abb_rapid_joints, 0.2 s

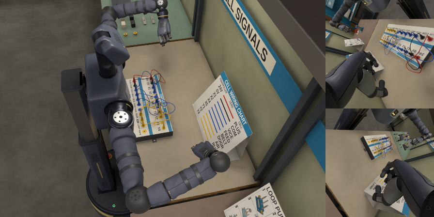R joints 84 89 -71 102 -47 94 81, 387 -391 291, 24 12 -96, -40 92 1, 13, tips 18 27 107, 18 67 107, 7 43 74, -10 40 66, -22 39 60. L joints 93 90 -80 103 -48 91 84, 390 390 293, 25 -10 -96, 34 94 -1, 25, tips 16 -19 106, 16 -75 107, 6 -43 74, -10 -41 66, -21 -39 60. Torso joints 747. Base. Camera 96 -918 1385, 13 60 -79, 98 -20 1
T_ROB_R: MoveAbsJ [84.2,88.9,-71.1,102.0,-47.5,93.8,81.0], vmax, fine, tool0;
T_ROB_R: g_MoveTo 13.3;
T_ROB_R: Set_thumb [17.7,27.1,106.6];
T_ROB_R: Set_index [17.6,67.2,107.2];
T_ROB_R: Set_middle [6.6,43.5,74.1];
T_ROB_R: Set_ring [-10.2,40.2,66.2];
T_ROB_R: Set_little [-21.7,38.9,59.6];
T_ROB_L: MoveAbsJ [93.1,89.8,-79.7,103.0,-47.8,91.4,83.6], vmax, fine, tool0;
T_ROB_L: g_MoveTo 24.6;
T_ROB_L: Set_thumb [16.4,-19.3,106.4];
T_ROB_L: Set_index [16.3,-74.6,107.4];
T_ROB_L: Set_middle [5.8,-43.2,74.1];
T_ROB_L: Set_ring [-9.9,-40.6,65.7];
T_ROB_L: Set_little [-21.2,-39.0,59.5];
Set_torso [747.5];
Set_base [0.0,0.0,0.0];

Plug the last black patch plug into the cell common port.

Stop;
